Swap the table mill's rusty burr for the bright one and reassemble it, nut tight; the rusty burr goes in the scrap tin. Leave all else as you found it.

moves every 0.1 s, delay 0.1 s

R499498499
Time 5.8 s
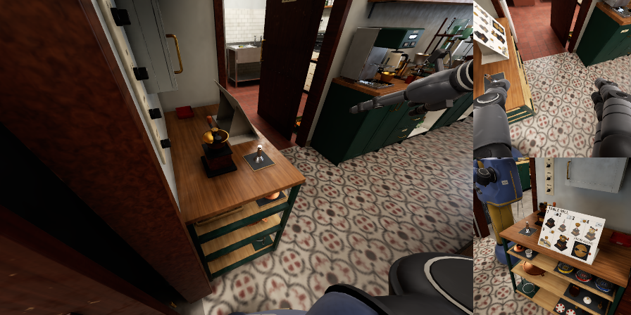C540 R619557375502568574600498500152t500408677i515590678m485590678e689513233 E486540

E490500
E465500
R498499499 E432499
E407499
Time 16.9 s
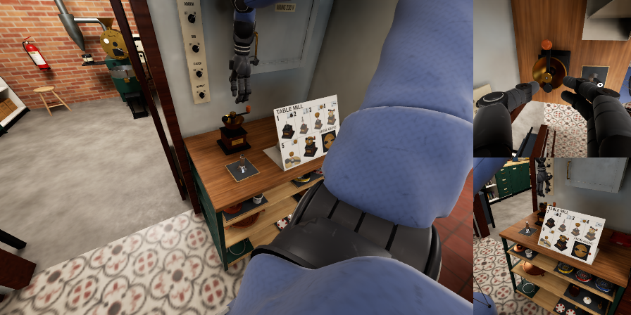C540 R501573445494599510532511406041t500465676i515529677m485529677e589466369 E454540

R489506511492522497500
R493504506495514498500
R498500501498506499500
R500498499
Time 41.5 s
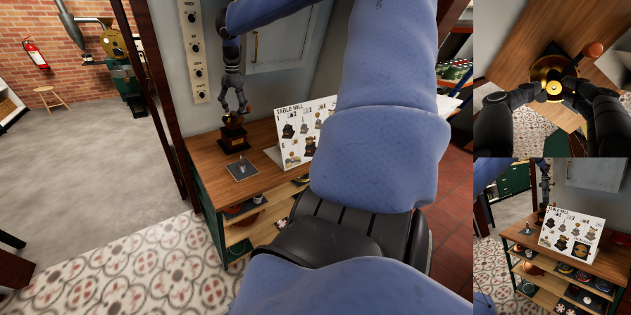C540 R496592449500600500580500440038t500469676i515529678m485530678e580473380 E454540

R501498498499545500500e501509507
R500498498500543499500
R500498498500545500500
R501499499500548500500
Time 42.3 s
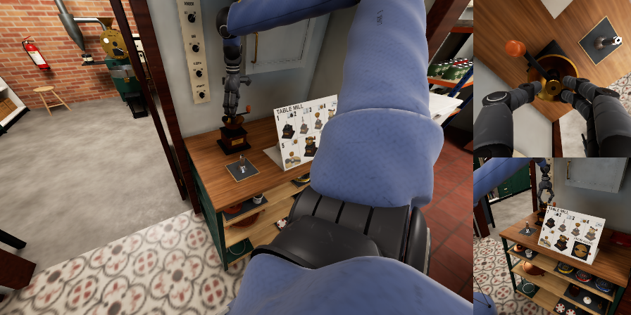C540 R497593449500600500453500412038t500469676i515529678m485530678e585483384 E454540

R501498497499549500500
R500498497499548500500
R501499497499548500500e503515508
R500499497500549500500
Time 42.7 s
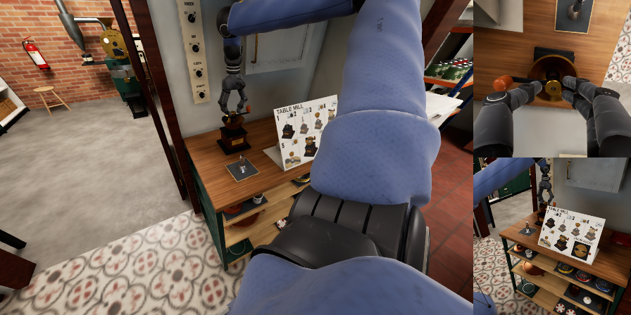C540 R497592449500600500410500457038t500469676i515529678m485530678e587486386 E454540

R500499497499548500500
R500498498499548500500
R500498498500547500500
R500499497500545500500e498501501
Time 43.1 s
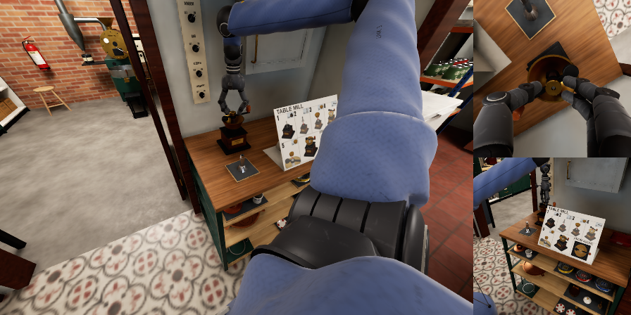C540 R497592449500600500404500529038t500469676i515529678m485530678e588490388 E454540

R499498497499543500500
R499497497499545500500
R499499498500548500500
R499499499500548500500
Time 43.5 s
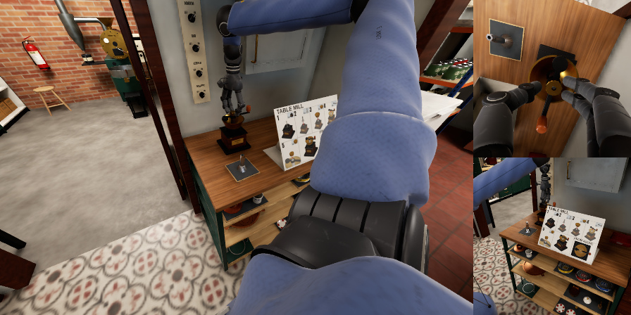C540 R497592448500600500444500583038t500469676i515529678m485530678e589491388 E454540

R499499498499546500500
R499498498500530500500
R500498498500511500500
hold
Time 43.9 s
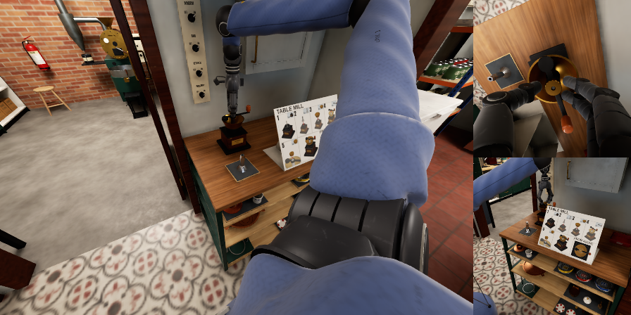C540 R496592448500600500495500600038t500469676i515529678m485530678e589493389 E454540

R500498498
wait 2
R500500499t500503500i500497500m500496500
R500501499t500511500i500489500m500488500e496496500
Rt500511500i500489500m500488500
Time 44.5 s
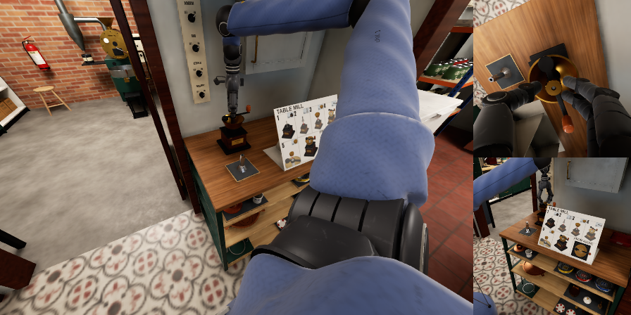C540 R496593448500600500495500600034t500471676i515527678m485528678e588492389 E454540

Rt500503499i500498499m500497499
Rt500507497i500496498m500495497
Rt500512495i500492497m500491496
Rt500513495i500490497m500490497
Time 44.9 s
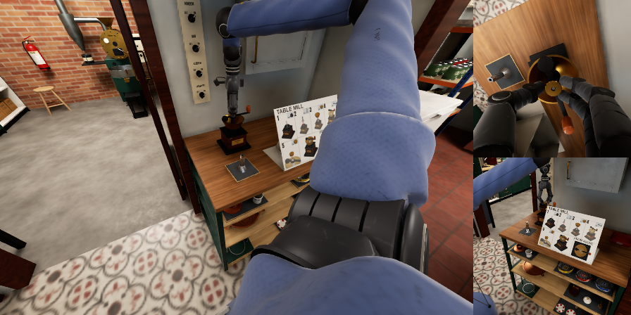C540 R496593448500600500495500600023t500477676i515522677m485522678e588492389 E454540

R500497498501499500500t500513495i500490497m500490497
R500497498501491500500t500513495
R500497499500480500500
R500497499500468500500
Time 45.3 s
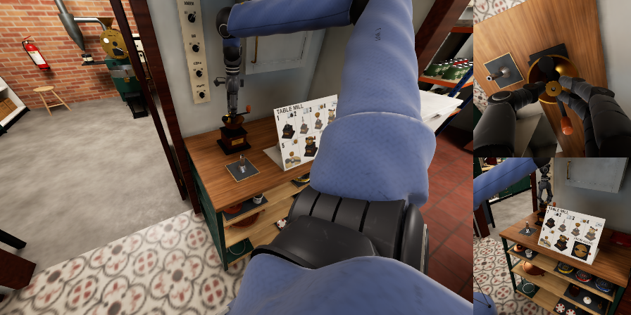C540 R496593448500600500489500599021t500478676i515521677m485521677e589492388 E454540

R501497499501458500500
R501497499501453500500
R501497499500452500500
R501497500500451500500
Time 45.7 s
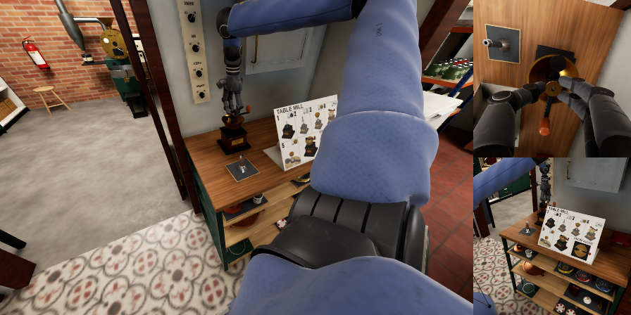C540 R497593448500600500429500571021t500477676i515521677m485521677e587487386 E454540

R500497500501451500500
R500497500501451500500e495494498
R500497500501451500500
R500497500501451500500
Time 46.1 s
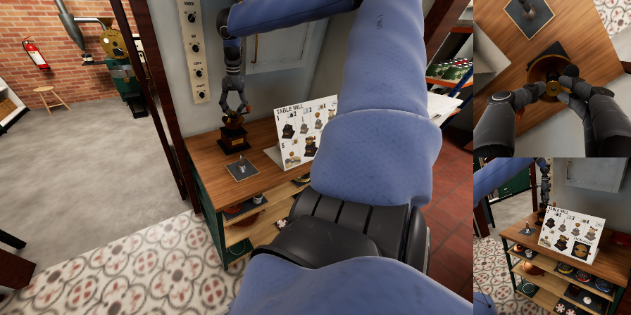C540 R497593449500600500400500504021t500477676i515521677m485521678e585483384 E454540

R500497500501451500500
R499497500501451500500
R499497500501452500500
R499497500501452500500
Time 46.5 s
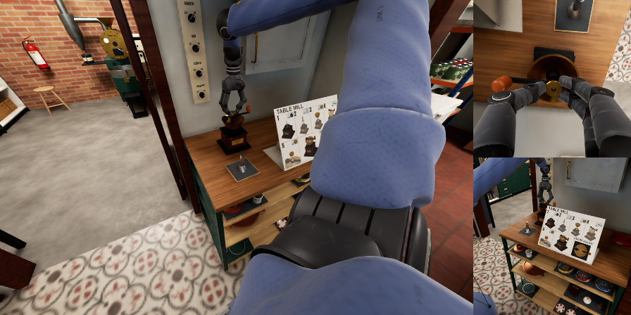C540 R497593449500600500424500435021t500478676i515521677m485521678e582477381 E454540

R499497500501451500500
R499496499501451500500
R499496499501451500500
R498496499501449500500
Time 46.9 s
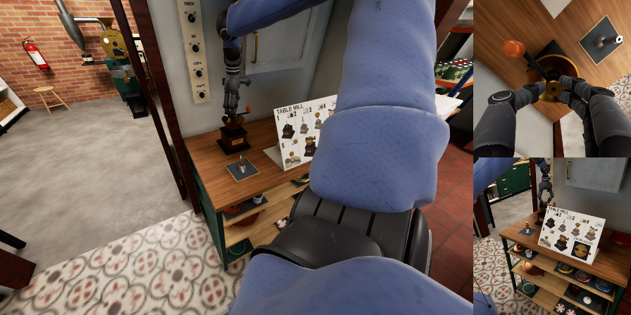C540 R497593450500600500478500403021t500478676i515521678m485521678e578472379 E454540

R498496499501449500500
R499496499501449500500
R499496498501449500500
R499496498501449500500
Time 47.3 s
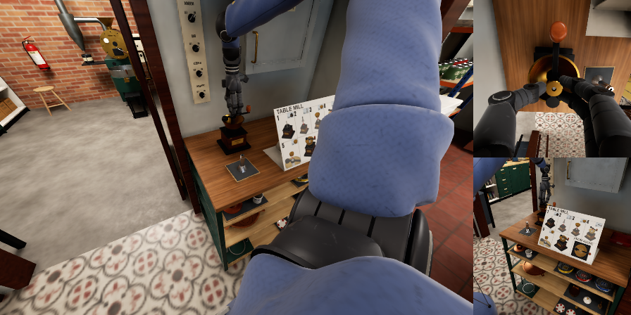C540 R496593449500600500560499420021t500478676i515522678m485522678e570463374 E454540

R499496498501448501500
R499496498501448501500
R500496498501449500500
R500496499501449500500e483489493
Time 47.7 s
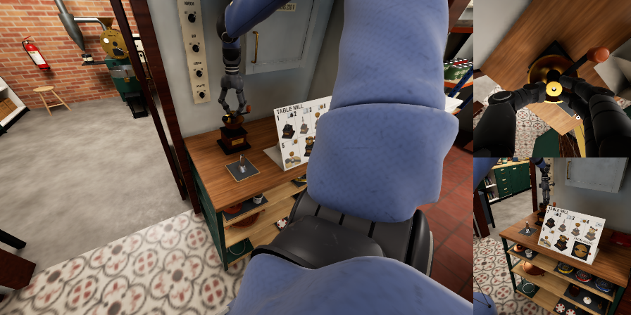C540 R496593449500600500597500476021t500478676i515522678m485522678e565457370 E454540

R500496499501449500500e484490493
R501496499501450500500e487493494
R500496499501453500500e493498498
R501496499500453500500e499501502
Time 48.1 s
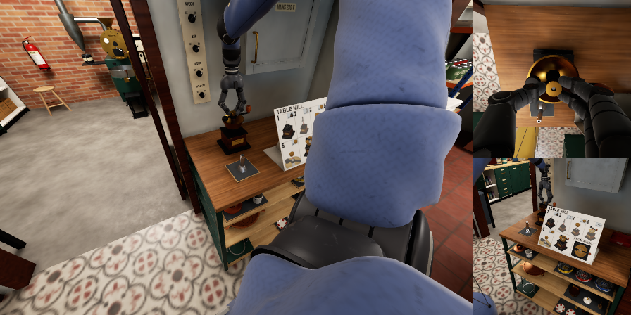C540 R496593448501600500582500558021t500478676i515521677m485521678e558452365 E454540

R501496499500453500500e500502503
R500496499501462500500e500502503
R500496499501481500500
hold
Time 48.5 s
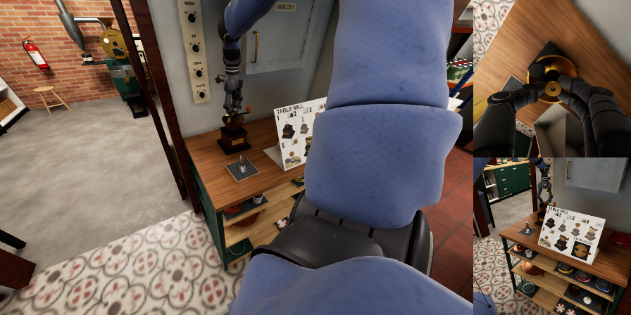C540 R496593448500600500535500594021t500477676i515520677m485521678e558451365 E454540

hold
Rt500511497i500493498m500492498e503506506
R499495500500502501500t500504499i500497499m500497499e508509508
R500495499500506501500t500499500i500501500m500501500e513513511
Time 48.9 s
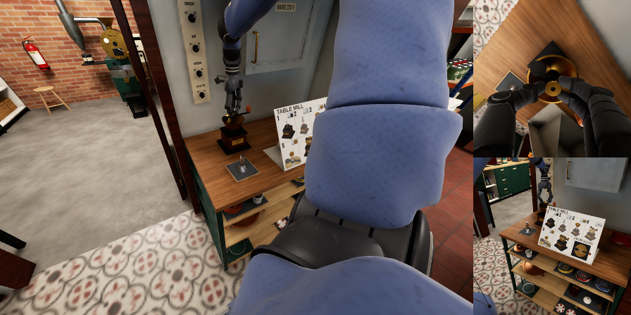C540 R497593448500600500533500594021t500477676i515520677m485521678e559452365 E454540

R500495499500512500500t500499500i500502500m500502500e519518515
R499496499500524500500t500498499i500504500m500503500e521522518
R499498499500536500500t500497500i500504500m500504500e518521517
R499498498499543500500t500494500i500506501m500506500
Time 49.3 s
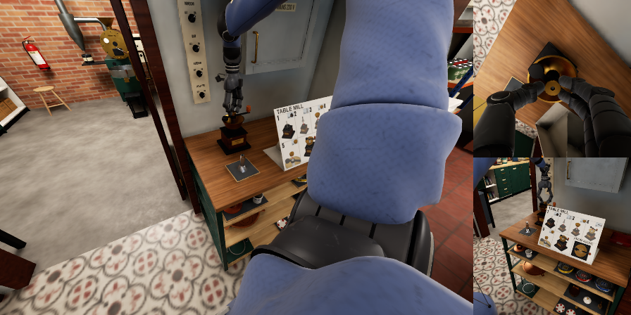C540 R496592449499600500558500582027t500474676i515523677m485524678e569459371 E454540

R499498498499547500500i500506500
R499498499500550500500t500498500i500504500
R500499499500551500500
R500499499499551500500
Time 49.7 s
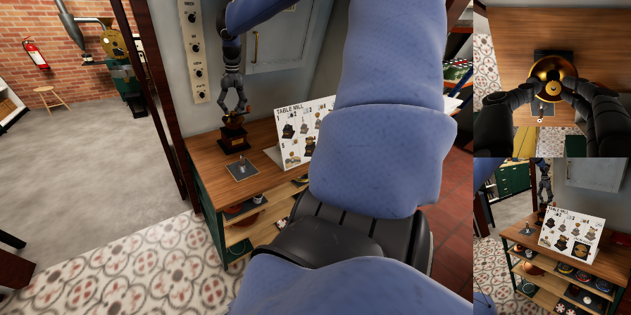C540 R496592449500600501597500523037t500469676i515529678m485529678e575466375 E454540

R500499500499551500500
R500499500499551500500e509521514
R501499499499550500500
R501499499500548500500
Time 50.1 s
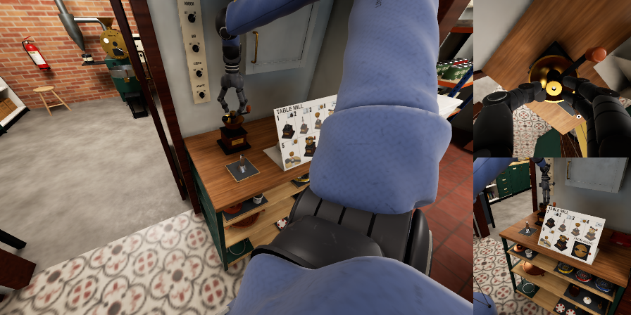C540 R496592449500600500590500457037t500469676i515529678m485529678e578472379 E454540

R501498498500545499500e501509507
R500498498499543500500
R500499499499545500500
R502500499499548500500
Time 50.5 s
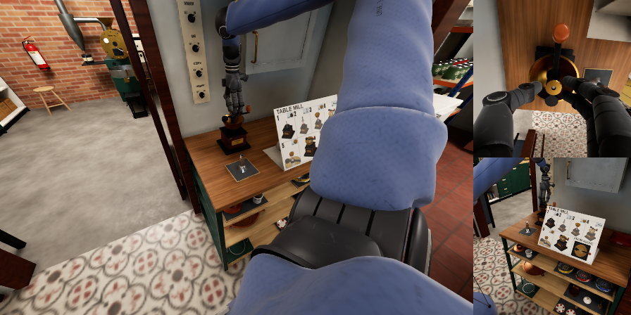C540 R496592450500600500533500406037t500469676i515529678m485529678e582478382 E454540

R502499499500548500500
R501498498500549500500
R501498497499549499500
R500498497499548500500
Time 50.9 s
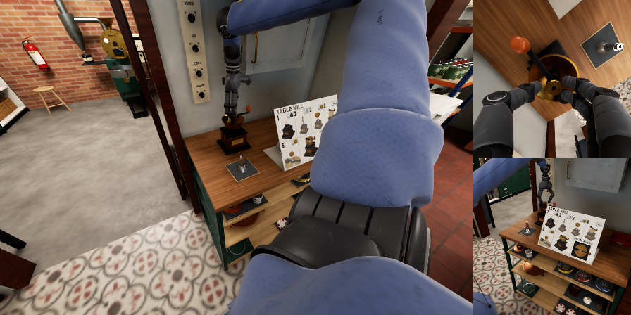C540 R497592450500600500461500408037t500469676i515529678m485529678e585483384 E454540

R500498498500548500500
R501499498500549500500
R501498497499549500500
R500498497499549500500
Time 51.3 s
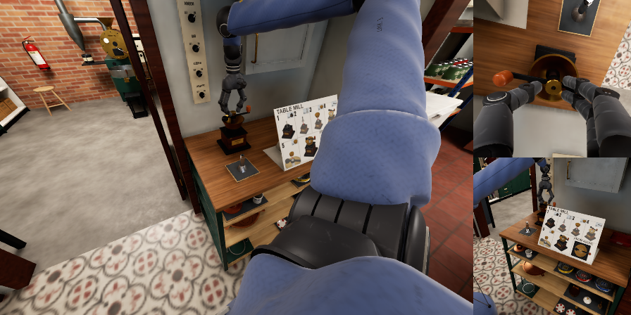C540 R497592449500600500409500458037t500469676i515529678m485529678e587487386 E454540

R500498497499549500500e502514507
R500498497500547500500
R500499497500546500500
R499499497499545500500e496497501
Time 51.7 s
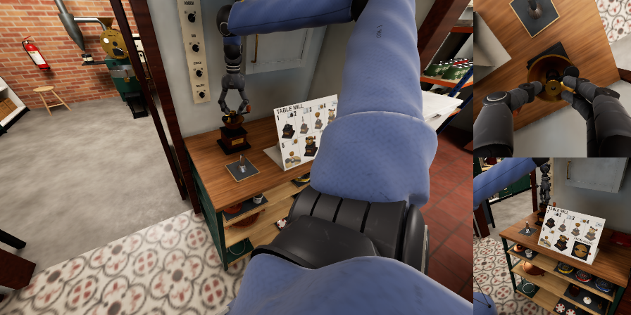C540 R497592449500600501404500529037t500469676i515529678m485529678e589491388 E454540

R499498498499543500500
R499497498500544500500
R500499498500546500500
R500499498500546500500
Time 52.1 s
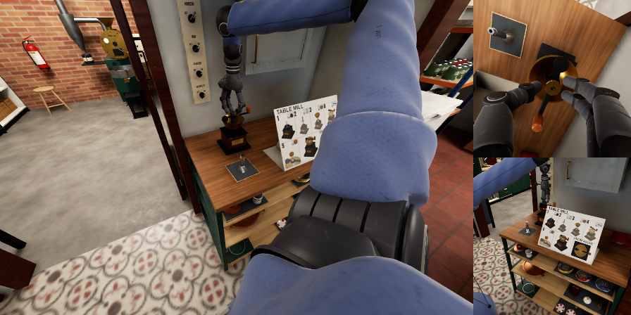C540 R497592448500600500437500577037t500469676i515529678m485529678e588491388 E454540

R499498498499546500500
R499498498499536500500
R499498498500517500500
hold
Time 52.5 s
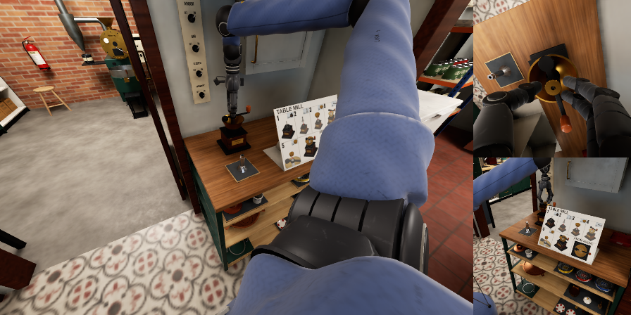C540 R496592448500600500499500600037t500469676i515529678m485529678e589493389 E454540

R500498498
hold
hold
Rt500508500i500492500m500491500
Rt500512500i500489500m500488500
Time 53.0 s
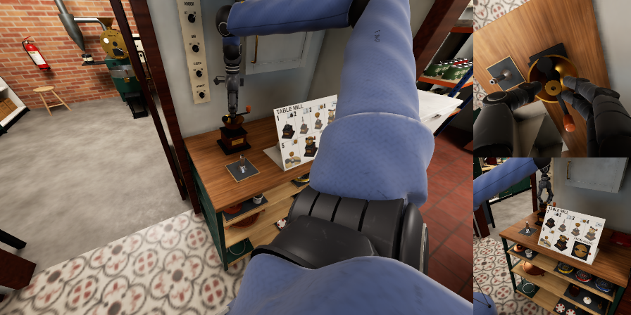C540 R496592448500600500500500600036t500470676i515529678m485529678e589493389 E454540

Rt500504500i500497500m500497500
Rt500503499i500498500m500497499
Rt500508497i500494498m500493497
Rt500514495i500489497m500488496
R500498498500495500500t500513495i500490496e497497499
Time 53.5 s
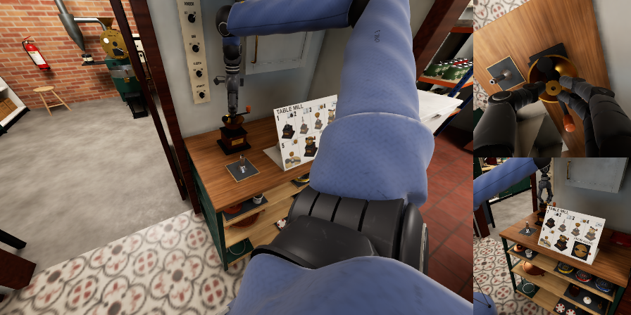C540 R496592448500600500499500600021t500477676i515522678m485521678e589493389 E454540

R500497498500486500500t500514495i500489497m500488497e495490496
R500497498501473500500
R501497499501461500500m500489496e498497499
R501497499501454500500
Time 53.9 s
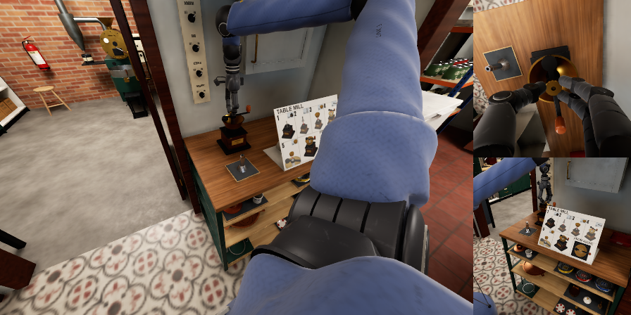C540 R497592448500600500470500595021t500478676i515521678m485521678e588490387 E454540

R501498499500452500500
R501497499500452500500
R501497500501452500500
R500497500501451500500
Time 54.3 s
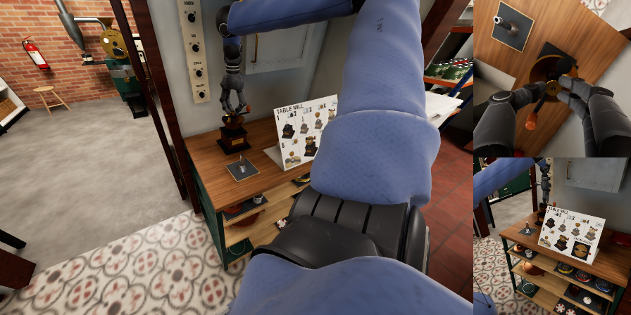C540 R497592449500600500410500544021t500478676i515521678m485521678e586485385 E454540

R500497500501452500500
R500497500501452500500
R500497500501452500500
R499497500501452500500e493492498
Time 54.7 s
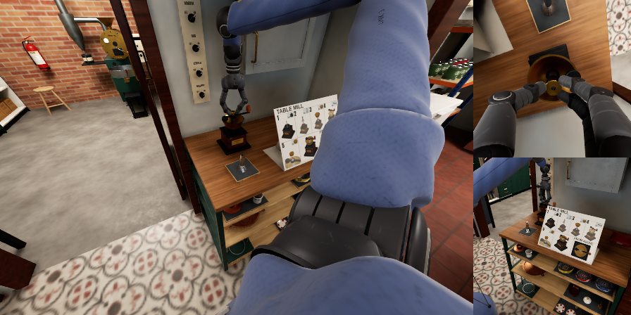C540 R497592449500600500404500472021t500478676i515521678m485521678e584480383 E454540

R499497500501452500500
R499497500501451500500
R499497500501450500500
R499497500501450500500
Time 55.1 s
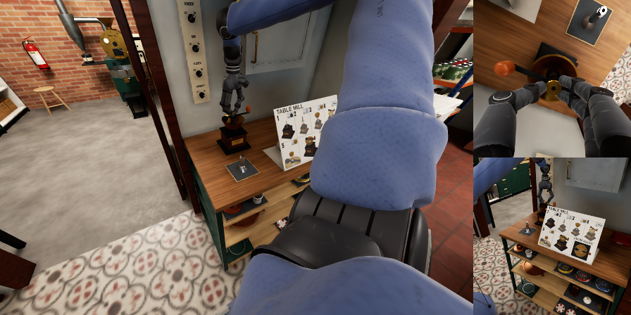C540 R497592449500600500440500420020t500478676i515521678m485521678e581476381 E454540

R498496499501450500500
R498497499501450500500
R498497499501450500500
R498496499501450500500
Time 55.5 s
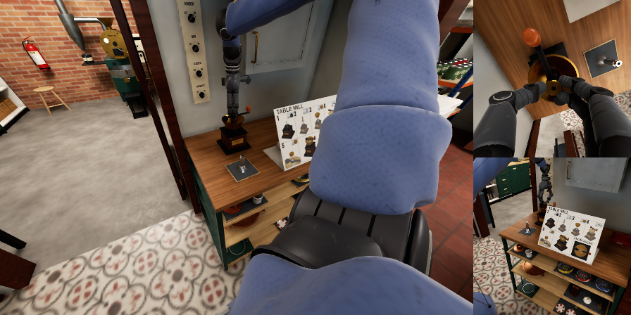C540 R496592449500600500512500401020t500478676i515521678m485521678e576469377 E454540

R498496499501449500500
R499496498501449501500i500488495
R499496498501449501500
R499496498501449500500
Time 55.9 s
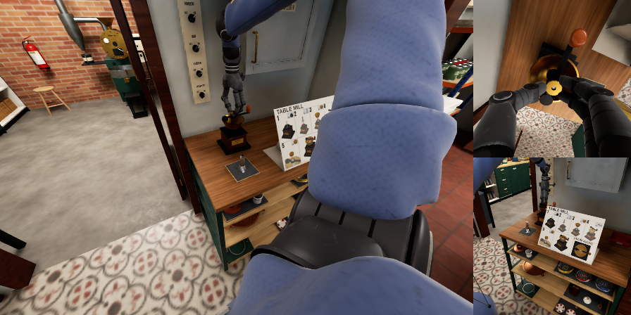C540 R496592449500600500583500445020t500478676i515521678m485521678e569460372 E454540

R499496498501450500500e484489493
R499496498501450500500e486490493
R500496498501449500500
R500495498501449500500
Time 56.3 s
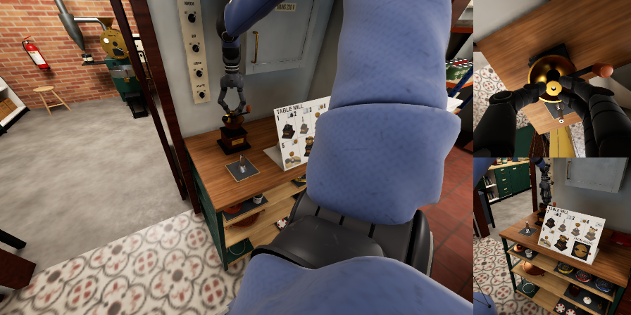C540 R496592449501600500598499518020t500478676i515521678m485521678e561454367 E454540

R500495499501450500500e486493495
R500496498500452500500e495499500
R501499498500452500500e499503503
R501499499500452500500e500503503
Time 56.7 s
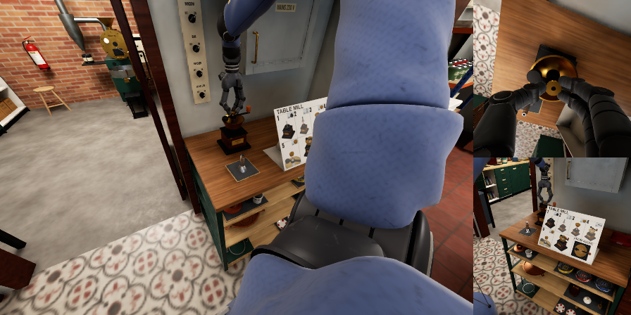C540 R496592448500600500560500580020t500478676i515521677m485521678e558451365 E454540

R501495499501466500500e503503503
R500490499e506504503
R500487499500498500500e507505504
R500487499e506505504
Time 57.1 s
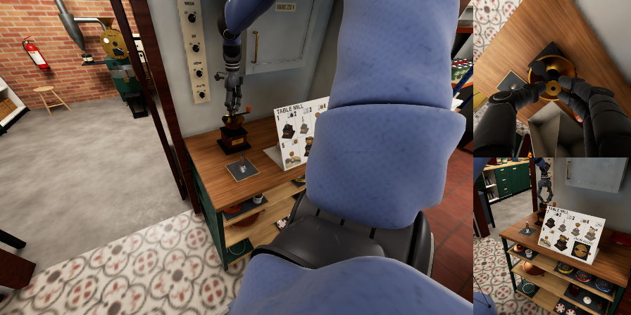C540 R496589449500600500533500594020t500478676i515521677m485521678e561451364 E454540

R500491498e504504504
hold
hold
R500498498
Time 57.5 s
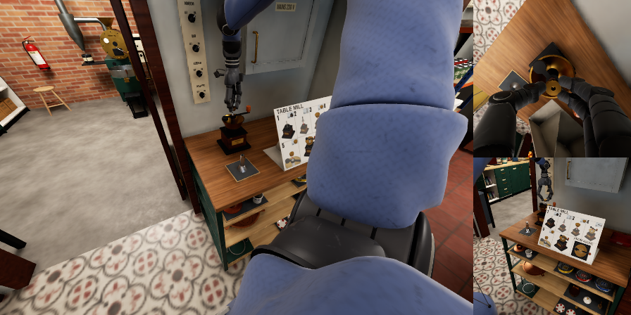C540 R496587448500600500533500594020t500478676i515521677m485521678e562452364 E454540

hold
hold
R498496490e509506505
R495494480e520509506
R493493469e530515508
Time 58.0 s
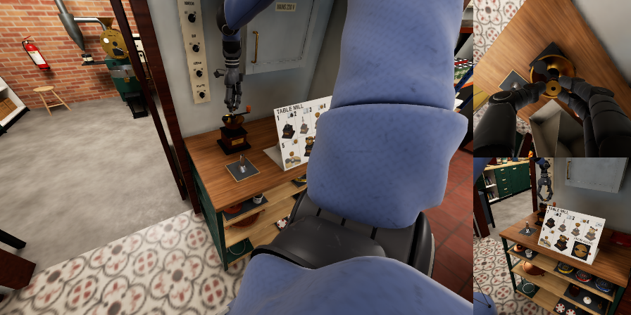C540 R496587447500600500533500594020t500478676i515521677m485521678e564452364 E454540

R490495459e535520510
R488500454500500500500e527516506
R487507452e515508502
R487516453
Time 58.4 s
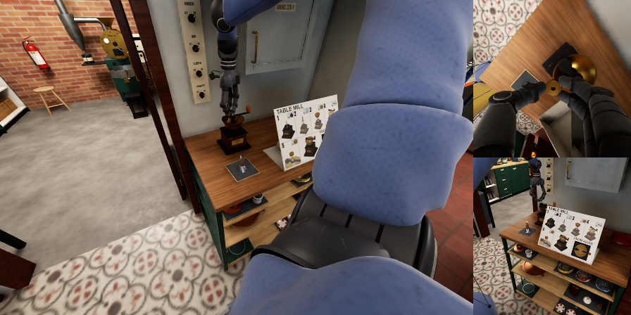C540 R492585431500600501533499594020t500478676i515521677m485521678e577458366 E454540

R488523456
R490530461500500500500
R491534465
R491536466
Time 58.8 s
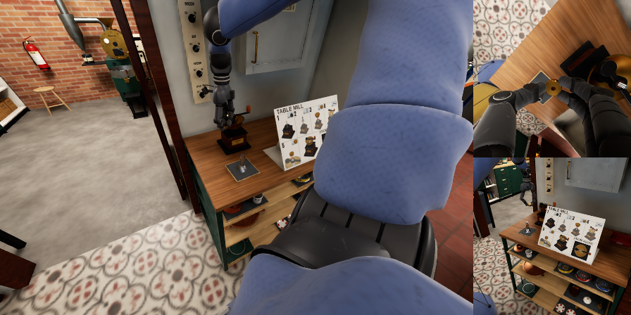C540 R487598411500600502533498594020t500478676i515521677m485521678e578461369 E454540

R491536465
R491536465e493519521
R491535465e498531528
R492535467e495531528
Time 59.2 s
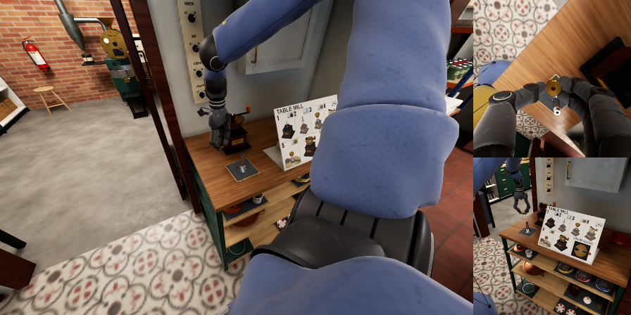C540 R484612398500600502533498594020t500478676i515521677m485521678e575465375 E454540

R492536467500500501500e485522522
R491534467e478515518
R492531469501500500500e477514517
R494523477e483514514
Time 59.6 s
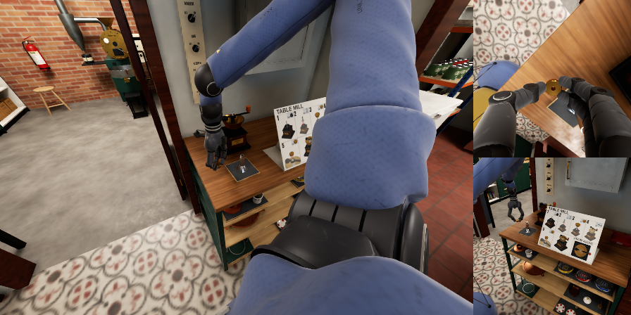C540 R480630382500600502533498594020t500478676i515521677m485521678e564475386 E454540

R497515484e495518514
R499507491e504515510
hold
hold
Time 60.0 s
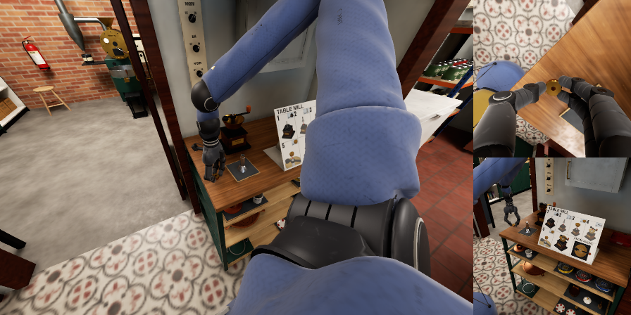C540 R479636376500600502533498594020t500478676i515521677m485521678e562479389 E454540

hold
hold
hold
hold
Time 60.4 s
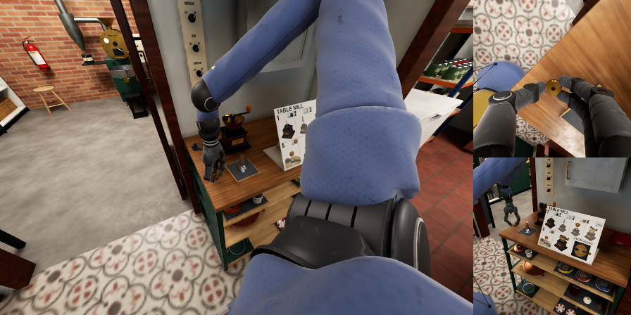C540 R479636377500600502533498594020t500478676i515521677m485521678e562479389 E454540

R500505499499500500500
R500511499
R500513499
R500509499
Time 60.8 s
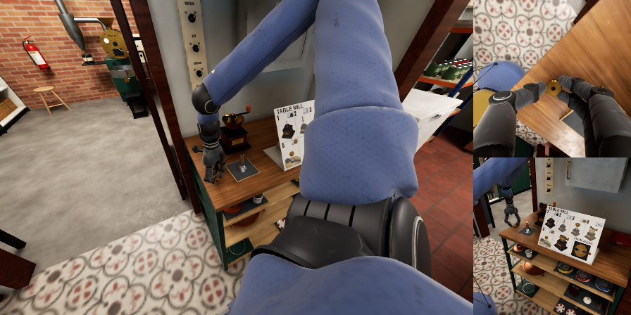C540 R478640377500600501533499594020t500478676i515521677m485521678e560482391 E454540

R500504498
hold
hold
hold
